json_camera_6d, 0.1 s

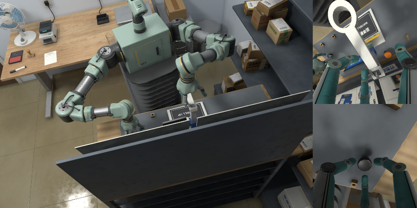R -128 158 1406, 13 56 82, -99 10 9, 50, tips 0 -33 146, 28 16 147, -29 17 146. L 148 -27 1177, 12 54 83, 97 -23 1, 73, tips 0 83 146, 21 -12 147, -22 -13 147. Base. Camera 2137, -12 -56 -82
{"right": {"position": [-0.128, 0.158, 1.406], "rotation": [0.029, 0.820, -0.571, -0.992, 0.095, 0.087], "gripper": 0.050, "thumb": [0.000, -0.033, 0.146], "index": [0.028, 0.016, 0.147], "middle": [-0.029, 0.017, 0.146]}, "left": {"position": [0.148, -0.027, 1.177], "rotation": [-0.195, -0.808, 0.556, 0.974, -0.228, 0.011], "gripper": 0.073, "thumb": [0.000, 0.083, 0.146], "index": [0.021, -0.012, 0.147], "middle": [-0.022, -0.013, 0.147]}, "base": [0.000, 0.000, 0.000]}

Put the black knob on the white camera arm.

{"right": {"position": [-0.125, 0.167, 1.419], "rotation": [0.033, 0.820, -0.571, -0.991, 0.099, 0.085], "gripper": 0.041, "thumb": [0.000, -0.028, 0.146], "index": [0.023, 0.013, 0.147], "middle": [-0.025, 0.015, 0.146]}, "left": {"position": [0.198, -0.040, 1.160], "rotation": [-0.081, -0.776, 0.626, 0.992, -0.121, -0.022], "gripper": 0.073, "thumb": [0.000, 0.083, 0.146], "index": [0.021, -0.013, 0.147], "middle": [-0.022, -0.013, 0.147]}, "base": [0.000, 0.000, 0.000]}
